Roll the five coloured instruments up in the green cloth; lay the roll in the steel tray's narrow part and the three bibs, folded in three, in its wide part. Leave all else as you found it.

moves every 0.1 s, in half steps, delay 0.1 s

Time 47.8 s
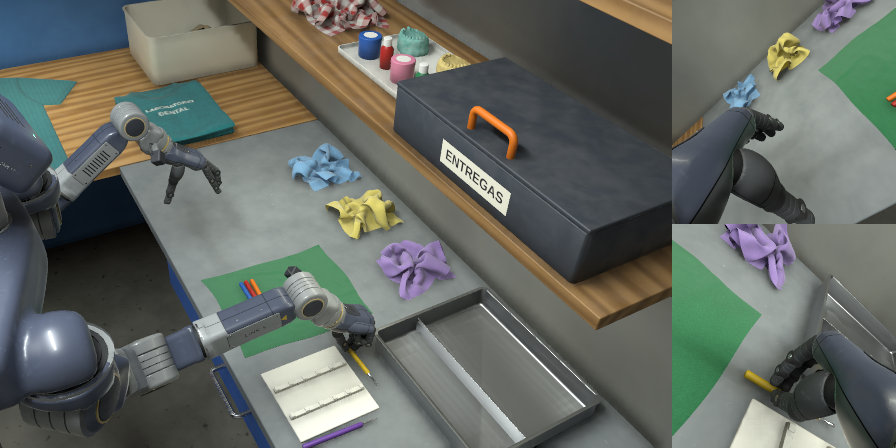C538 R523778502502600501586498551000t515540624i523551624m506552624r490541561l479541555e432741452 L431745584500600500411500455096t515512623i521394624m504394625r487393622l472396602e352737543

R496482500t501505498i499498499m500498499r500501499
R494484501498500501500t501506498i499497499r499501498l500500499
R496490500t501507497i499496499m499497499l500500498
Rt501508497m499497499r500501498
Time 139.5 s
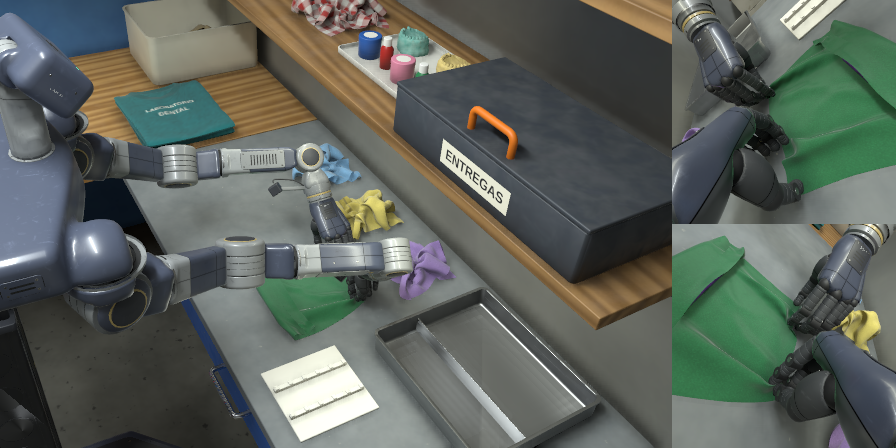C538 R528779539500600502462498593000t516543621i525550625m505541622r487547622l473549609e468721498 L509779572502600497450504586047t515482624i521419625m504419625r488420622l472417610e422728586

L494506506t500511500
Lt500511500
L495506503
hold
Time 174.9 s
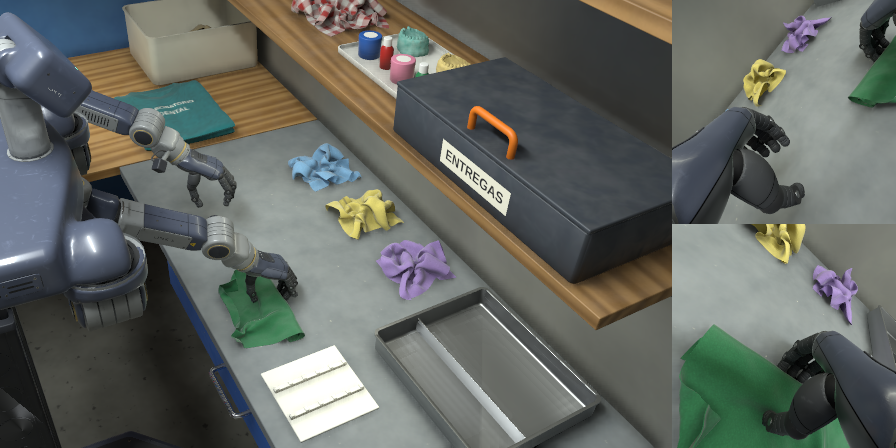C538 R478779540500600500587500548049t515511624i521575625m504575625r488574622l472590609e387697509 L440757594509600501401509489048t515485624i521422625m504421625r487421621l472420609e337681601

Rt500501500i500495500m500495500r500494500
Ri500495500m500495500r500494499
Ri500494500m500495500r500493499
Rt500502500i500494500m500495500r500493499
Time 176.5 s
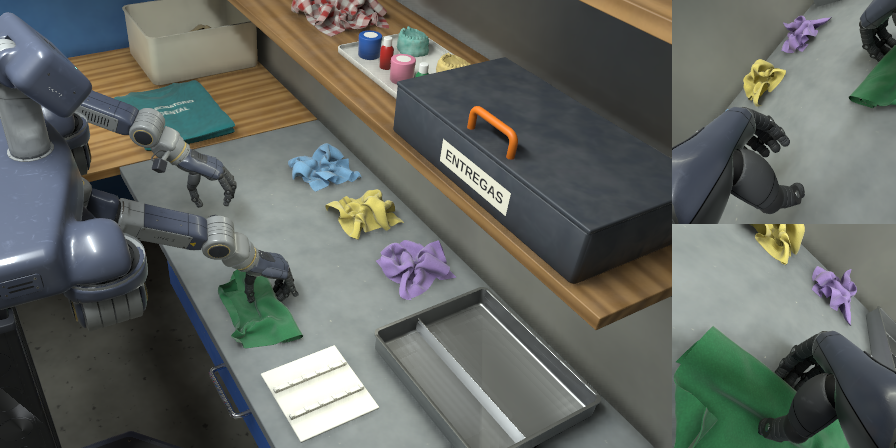C538 R478779540501600500587499549044t516504624i521563625m504563625r488559622l472590609e387697509 L440757594509600501401509489048t515485624i521422625m504421625r487421621l472420609e337681600

R498504497t500521499i499490497m500494498r500498499
Rt500514500i500493498m500496499
R498504497t500505500i500495500m500495500
Rr500501501
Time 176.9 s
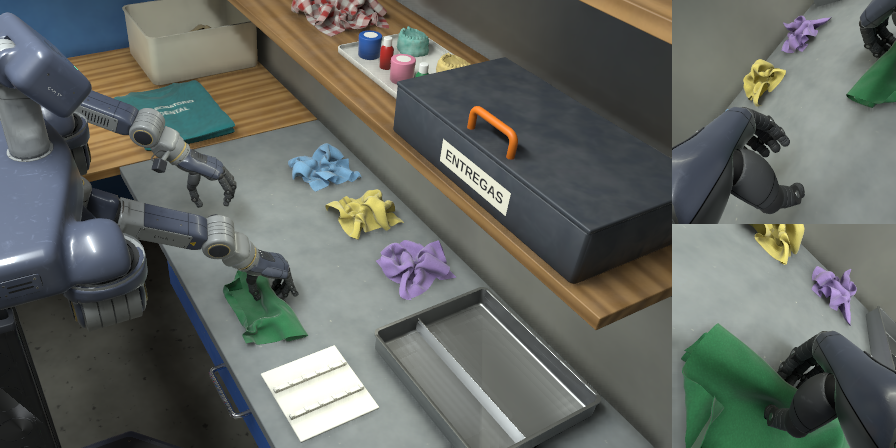C538 R478779540500600500587500548026t515517624i520557624m504559624r488557621l472590609e388697509 L440757594509600501401509489048t515485624i521422625m504421625r487421621l472420609e337681601

R496502498i500495500m500495500
Rt500505500i500495500m500494500
R496504498t500506499i500494499r500499500
Rt500507499i500494499m500493499
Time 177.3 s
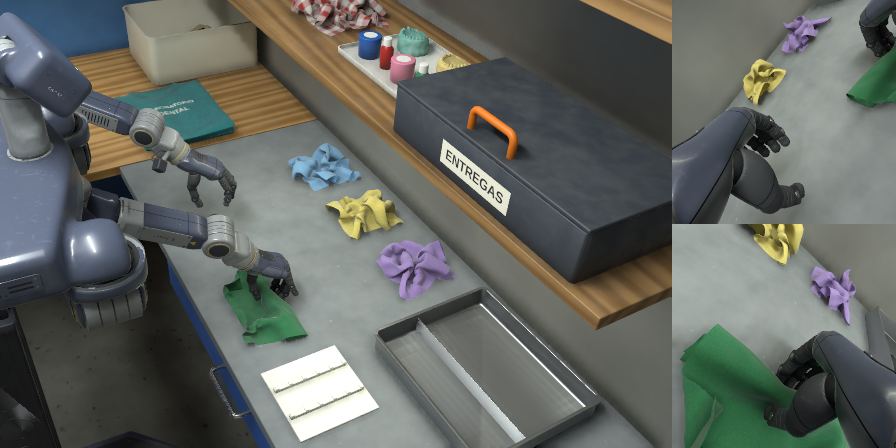C538 R479778540501600500588500548024t515517624i521555625m504557626r488558622l472590609e388697509 L441757594509600501401509489048t515485624i521422625m504421625r487421621l472420609e337681601

R496504498t500508499i500493499m500493498
hold
R495504499i500493498m501493497r500499500
R495504499t500509499m501494498
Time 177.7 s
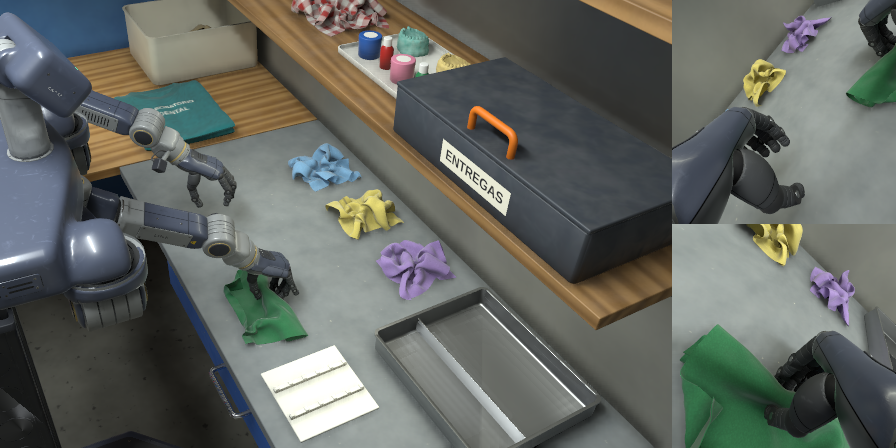C538 R479778540501600500588499548020t515518624i521553626m504554626r488557622l472590609e388696509 L440757594509600501401509489048t515485624i521422625m504421625r487421621l472420609e337681600

R496504498i499494498
hold
R496502498
Ri500494498m500495499r500499500
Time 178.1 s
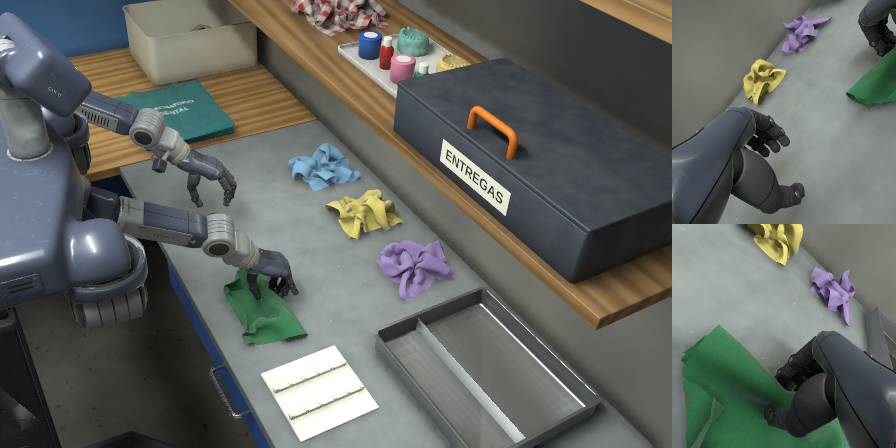C538 R478777540500600500588500548019t515517624i521552626m504552626r488556622l472590609e388696509 L440757594509600501401509489048t515485624i521422625m504421625r487421621l472420609e337681601

R498504497t501510499
hold
Rt501511499i499493498m500495498
Rt501513498i499492497r500499500
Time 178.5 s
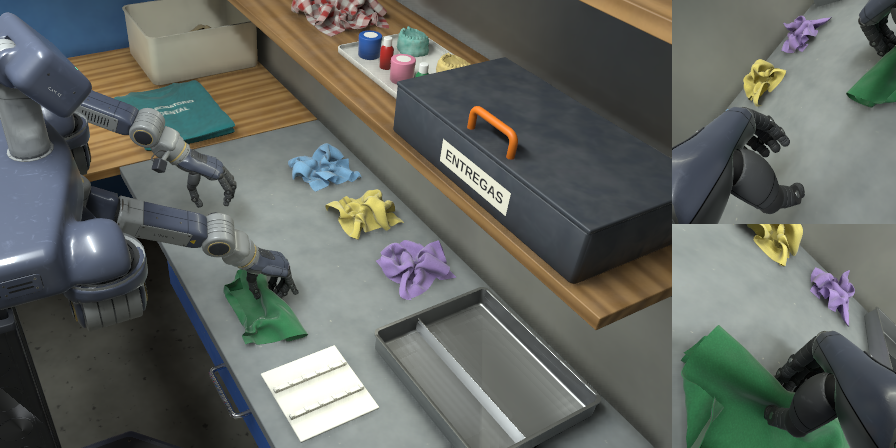C538 R478777540500600500587500548019t515517624i521551626m504552626r488556622l472590609e387696509 L440757594509600501401509489048t515485624i521422625m504421625r487421621l472420609e337681600

Rt501514498m500494497
Rt501516497i499491496m501493497
Rt501517497i499490496r500499499
Rt501518497
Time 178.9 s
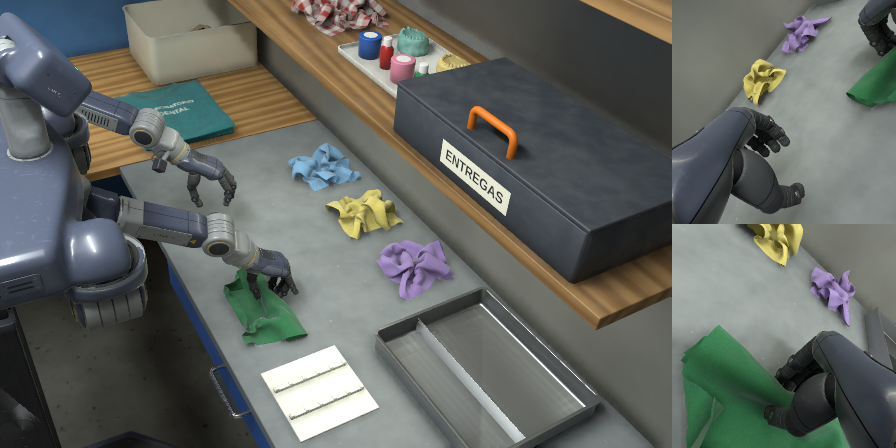C538 R478777540500600500587500548019t515518624i521551626m504551626r488555622l472590609e387696509 L440757594509600501401509489048t515485624i521422625m504421625r487421621l472420609e337681601

R496504498t501519497i499489496m500492497
Rt501520496
R496502498t501522496i498488495
R498500497i498489496m501491496
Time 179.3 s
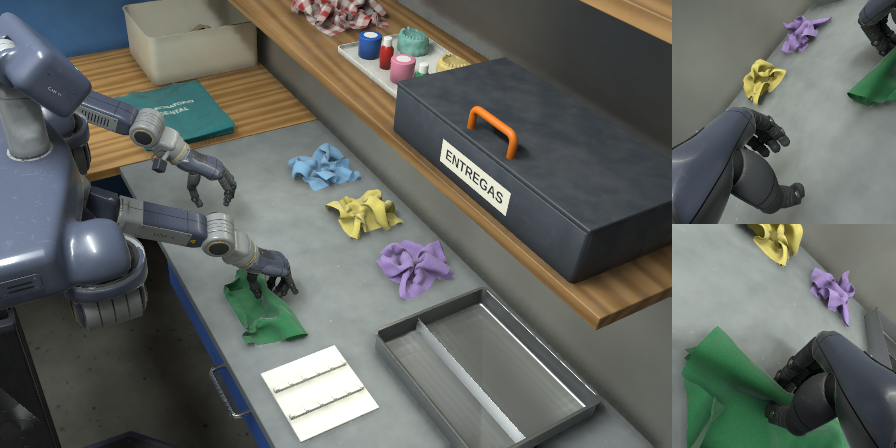C538 R478777540501600500587500548011t515523624i521547625m503551627r488554621l472590609e387696509 L440757594509600501401509489048t515485624i521422625m504421625r487421621l472420609e337681601

R498496497501500502500t502517496m502490496
R498490497t502518495i499490495m502490495
R499484498t502519495i500490496
R499482498t502519495i500491496
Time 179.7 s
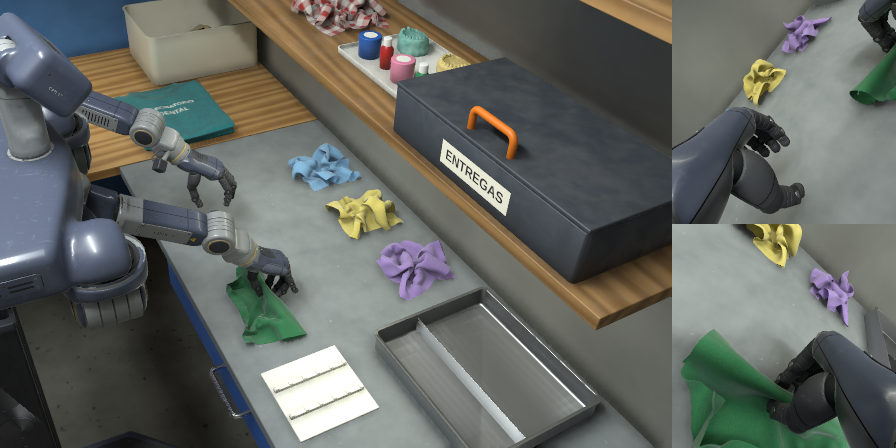C538 R478775540500600500587500549005t515525624i520544623m504546625r488554621l472590609e387694509 L441757594509600501401509489048t515485624i521422625m504421625r487421621l472420609e337681600

R499480498t502519495
R501480497t502519495
R501480497
R499478498t501518495
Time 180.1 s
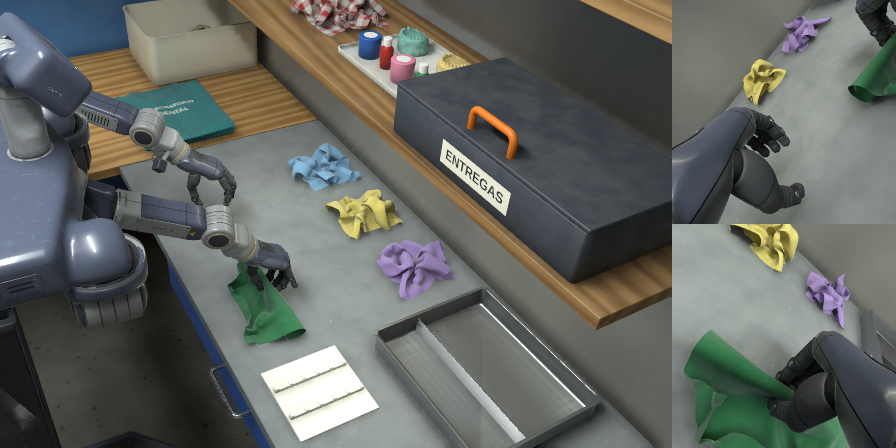C538 R478771540500600500588500548004t516528624i521547624m504546625r488554621l472590609e387692509 L441757594509600501401509489048t515485624i521422625m504421625r487421621l472420609e337681600

R499480498t501518495e494496497
R498484497e496500498
R500488496e496498498
R501492497
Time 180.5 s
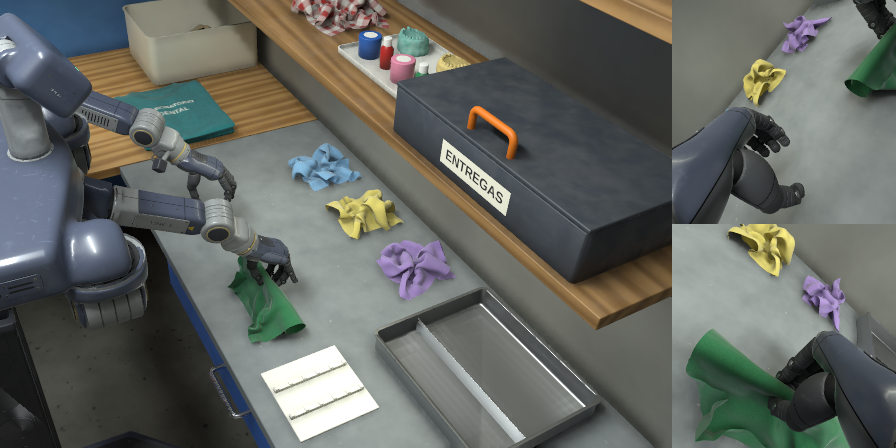C538 R478768540500600500587500548003t516528624i521547625m504547625r488554621l472590609e386691508 L440757594509600501401509489048t515485624i521422625m504421625r487421621l472420609e337681600

hold
hold
hold
hold
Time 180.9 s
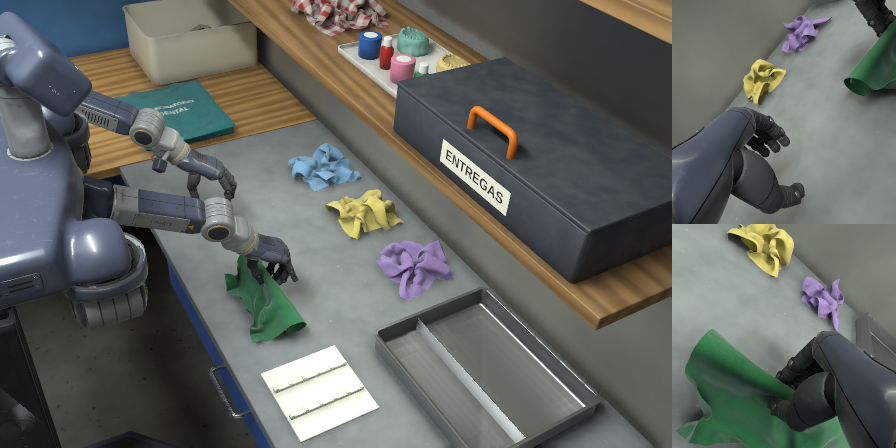C538 R478768540500600500587500548003t516528624i521547624m504547625r488554621l472590609e386691508 L441757594509600501401509489048t515485624i521422625m504421625r487421621l472420609e337681601

hold
hold
hold
hold
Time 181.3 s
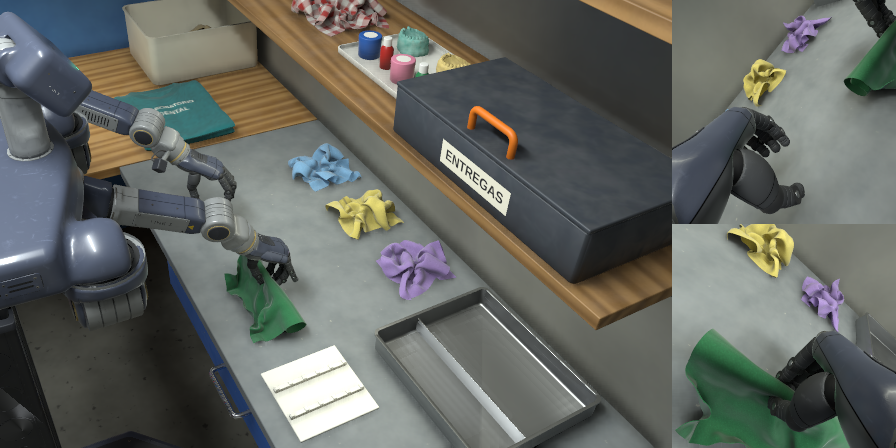C538 R478768540500600500587500548003t516528624i521547624m504547625r488554621l472590609e386691508 L441757594509600501401509489048t515485624i521422625m504421625r487421621l472420609e337681601

hold
R504484495e497504499
R509468492e500502500
R515456491e501498502
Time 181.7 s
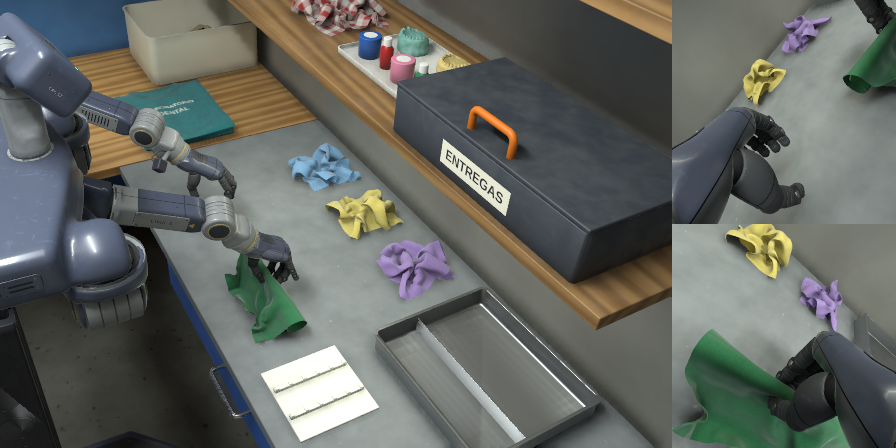C538 R479764540500600500587500548003t516528624i521547624m504547625r488554621l472590609e385691508 L441757594509600501401509489048t515485624i521422625m504421625r487421621l472420609e337681600

R522450487e509494507
R533454481e519500512
R541462476e531510517
R545470471e535508519
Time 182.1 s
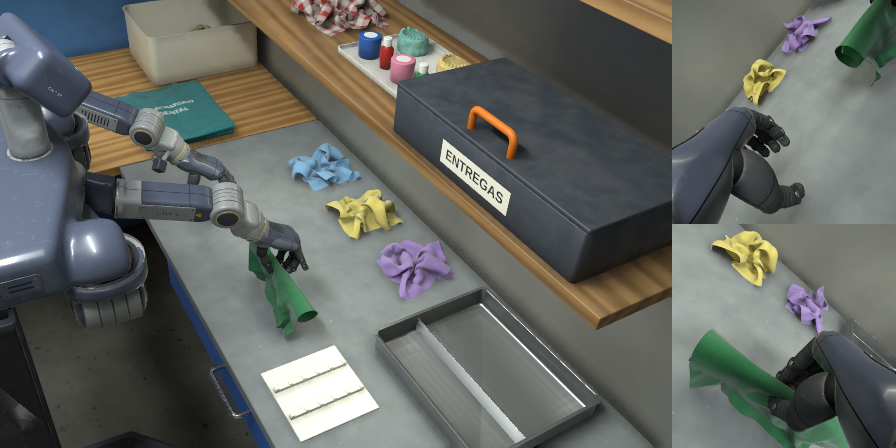C538 R486755536500600500587500548003t516528624i521547624m504547625r488554621l472590609e389692510 L440757594509600501401509489048t515485624i521422625m504421625r487421621l472420609e337681600

R548474467e543498521
R550478466e545492522
R547482465e547492521
R547484465499498498500e548494518
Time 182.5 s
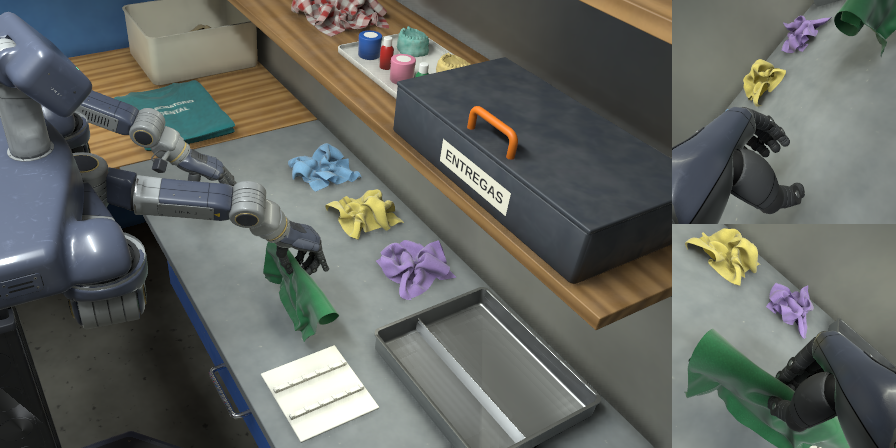C538 R496750530500600500587500548003t516528624i521547624m504547625r488554621l472590609e397691514 L441757594509600501401509489048t515485624i521422625m504421625r487421621l472420609e337681601

R549486464e554494517
R549488464e556496516
R549488464e557498513
R549490464e562496510
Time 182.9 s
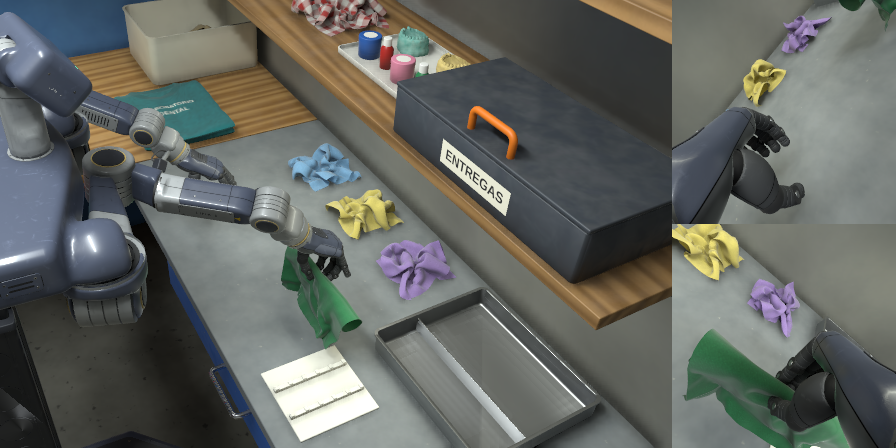C538 R508747522500600499587500549003t516528624i521547624m504547625r488554621l472590609e411690518 L441757594509600501401509489048t515485624i521422625m504421625r487421621l472420609e337681600

R550492463e559496509
R550492463502498499500e560496507
R549494464
R550496466
